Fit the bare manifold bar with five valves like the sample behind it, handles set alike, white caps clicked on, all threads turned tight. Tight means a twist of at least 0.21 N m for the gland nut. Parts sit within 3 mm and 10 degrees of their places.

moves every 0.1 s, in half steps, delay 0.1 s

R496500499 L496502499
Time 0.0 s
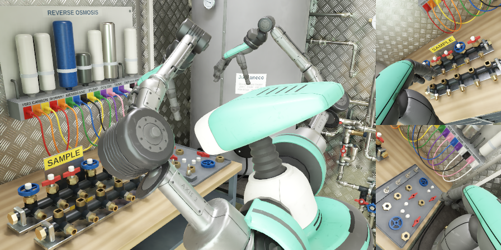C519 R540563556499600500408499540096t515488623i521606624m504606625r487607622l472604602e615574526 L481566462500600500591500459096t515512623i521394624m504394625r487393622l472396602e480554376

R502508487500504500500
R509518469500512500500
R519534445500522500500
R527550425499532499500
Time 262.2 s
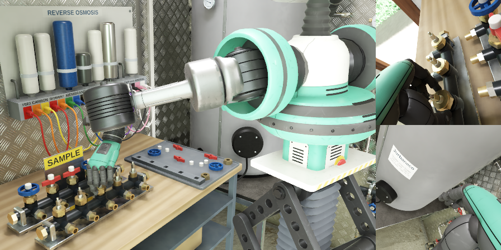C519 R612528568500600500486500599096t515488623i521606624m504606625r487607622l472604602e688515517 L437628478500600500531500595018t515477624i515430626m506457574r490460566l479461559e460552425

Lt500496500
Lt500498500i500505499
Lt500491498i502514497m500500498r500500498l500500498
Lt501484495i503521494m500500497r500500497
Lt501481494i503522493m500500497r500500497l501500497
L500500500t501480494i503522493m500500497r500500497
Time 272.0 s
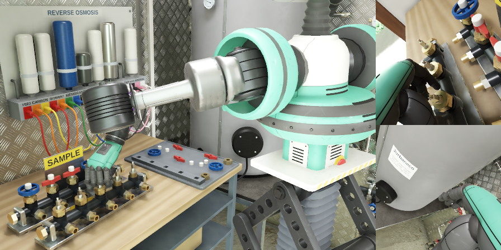C519 R612528568500600500486500599096t515488623i521606624m504606625r487607622l472604602e688515517 L437628478499600501548500588029t515484624i515423626m506456574r490460566l479461559e461552421

hold
L500500500
Lt500499500i501502500
Lt500495500i501506500
L501502499i500506500
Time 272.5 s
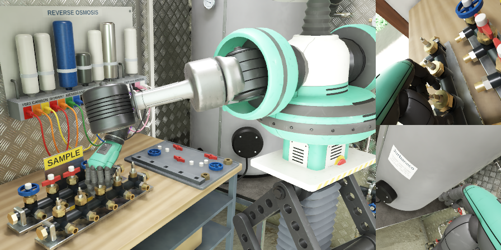C519 R612528568500600500486500599096t515488623i521606624m504606625r487607622l472604602e689515517 L437628478499600500547500588028t515483624i515424626m506457574r490460566l479461559e461552422

L500502497t500495500i500506500
L500502497t500496500i500506500
L499504499t500496500i500506500
L500504500t500496500i500502500
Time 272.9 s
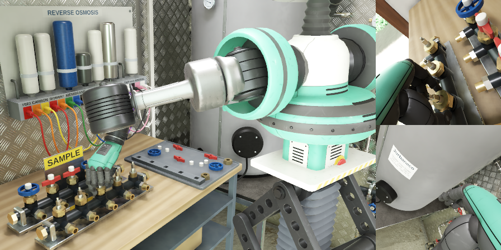C519 R612528568500600500486500599096t515488623i521606624m504606625r487607622l472604602e688515517 L437629478499600500547500588018t515477624i515431626m506457574r490460566l479461559e461552422

L501504501t499500500i500503499
Lt500493498i501511497m500500499r500500499
Lt501485496i502518495m500500497r500500497l500500498
Lt502480494i503522493m500500497l501500497
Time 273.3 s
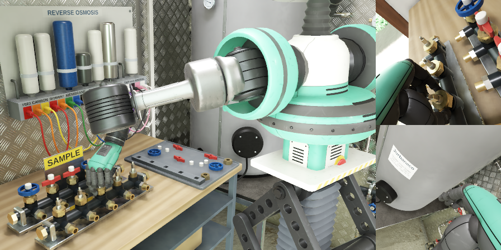C519 R612528568500600500486500599096t515488623i521606624m504606625r487607622l472604602e688515517 L437629478499600500547500588016t515475624i515433625m506457573r490460565l479461559e461552422

L499500501500520500500t502481495m500500497r500500497
L499500501500550500500m500500497r500500497l501499497
L499500501500580500500m500500497r500500497
L499500501501602499500m500500497r500500497l500500498
